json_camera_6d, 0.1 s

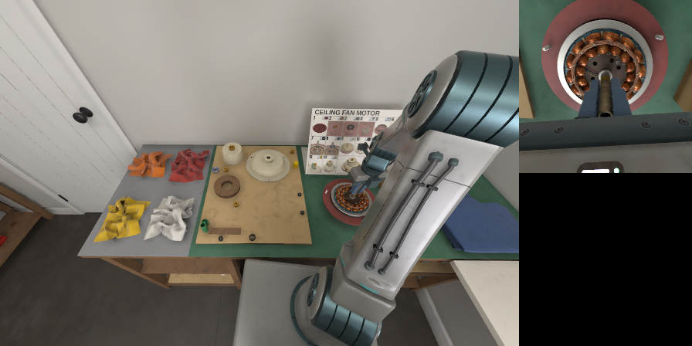R 368 65 724, 0 64 77, 99 -13 11, 14. Base. Camera 717, 0 -64 -77
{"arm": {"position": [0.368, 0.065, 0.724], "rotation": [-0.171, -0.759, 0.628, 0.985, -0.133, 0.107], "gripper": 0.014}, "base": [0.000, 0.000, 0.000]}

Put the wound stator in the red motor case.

{"arm": {"position": [0.368, 0.064, 0.721], "rotation": [-0.171, -0.761, 0.626, 0.985, -0.135, 0.105], "gripper": 0.000}, "base": [0.000, 0.000, 0.000]}
